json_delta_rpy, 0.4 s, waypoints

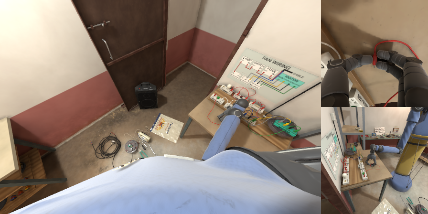R 515 -624 787, 8 -4 -100, -26 96 -6, 8, tips 0 -16 158, 15 15 160, -15 15 160. Base. Camera 123 -12 1674, 53 -4 -84, -8 -100 0

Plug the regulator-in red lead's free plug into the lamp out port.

{"arm": {"position": {"x": 0.2, "y": 0.0, "z": 0.2}, "grip": 0.02, "thumb": {"thumb_x": 0.0, "thumb_y": -0.2, "thumb_z": 0.2}, "index": {"index_x": 0.0, "index_y": -6.1, "index_z": 0.0}, "middle": {"middle_x": 0.0, "middle_y": -2.9, "middle_z": -0.1}}, "base": {"forward": -0.1, "left": 0.0, "turn_left": 0.0}}
